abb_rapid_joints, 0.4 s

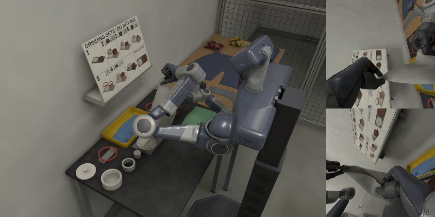R joints 83 5 -70 107 101 -71 24, 418 -71 283, -17 95 25, 99 17 0, 0, tips 14 39 125, 17 51 126, 6 45 63, -10 43 56, -22 42 51. L joints 20 99 -48 116 56 -100 9, 446 22 451, 68 22 -70, -46 87 -18, 0, tips 14 -40 125, 16 -52 126, 7 -45 63, -10 -43 56, -22 -42 51. Torso joints 605. Base. Camera -92 982 1170, 38 -68 -63, -87 -49 1
T_ROB_R: MoveAbsJ [83.1,4.9,-70.5,106.7,100.9,-70.6,24.4], vmax, fine, tool0;
T_ROB_R: g_MoveTo 0.0;
T_ROB_R: Set_thumb [14.4,38.9,125.0];
T_ROB_R: Set_index [16.6,51.1,125.5];
T_ROB_R: Set_middle [6.4,45.0,62.6];
T_ROB_R: Set_ring [-10.1,43.1,55.8];
T_ROB_R: Set_little [-21.9,41.8,50.8];
T_ROB_L: MoveAbsJ [20.0,99.0,-48.4,115.8,55.5,-99.6,8.7], vmax, fine, tool0;
T_ROB_L: g_MoveTo 0.0;
T_ROB_L: Set_thumb [13.5,-40.3,125.1];
T_ROB_L: Set_index [16.5,-51.9,125.7];
T_ROB_L: Set_middle [6.7,-44.8,62.7];
T_ROB_L: Set_ring [-10.2,-43.3,55.8];
T_ROB_L: Set_little [-21.8,-42.0,50.7];
Set_torso [604.6];
Set_base [0.0,0.0,0.0];

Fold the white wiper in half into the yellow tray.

T_ROB_R: MoveAbsJ [82.4,14.1,-70.2,109.4,100.2,-67.9,25.8], vmax, fine, tool0;
T_ROB_R: Set_thumb [15.5,52.2,120.4];
T_ROB_R: Set_index [18.4,40.7,121.8];
T_ROB_R: Set_middle [6.4,44.7,62.7];
T_ROB_R: Set_ring [-10.2,43.4,55.7];
T_ROB_R: Set_little [-21.3,41.4,51.3];
T_ROB_L: MoveAbsJ [22.6,99.6,-50.3,114.9,59.3,-100.0,18.3], vmax, fine, tool0;
T_ROB_L: Set_thumb [15.6,-53.1,120.9];
T_ROB_L: Set_index [18.4,-39.4,120.9];
T_ROB_L: Set_middle [6.7,-44.8,62.6];
T_ROB_L: Set_ring [-10.3,-43.6,55.6];
T_ROB_L: Set_little [-21.2,-41.3,51.2];
